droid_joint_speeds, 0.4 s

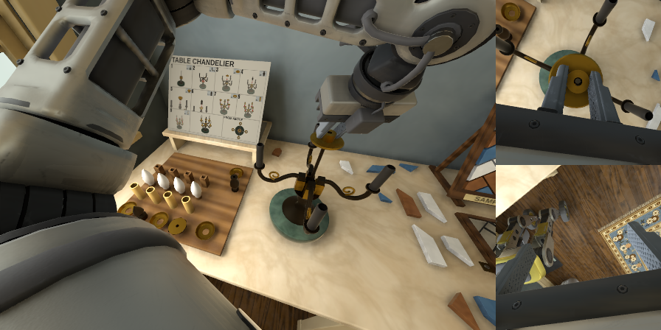R joints 24 115 14 110 129 -115 26, 250 -390 441, 0 0 -100, 0 -100 0, 110. L joints 124 20 -103 108 -87 95 117, 436 87 329, 42 29 -86, 57 -82 0, 25. Torso joints 473. Base. Head 36 44. Camera 106 49 511, 58 43 -69, 59 -80 0

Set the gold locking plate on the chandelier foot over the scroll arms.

[0.00, 0.00, 0.00, 0.00, 0.00, 0.00, 0.00, 0.00, -0.19, -0.03, -0.14, 0.13, -0.21, -0.14, 0.20, 1.00, 0.000, 0.000, 0.000, 0.000, 0.00, 0.00]
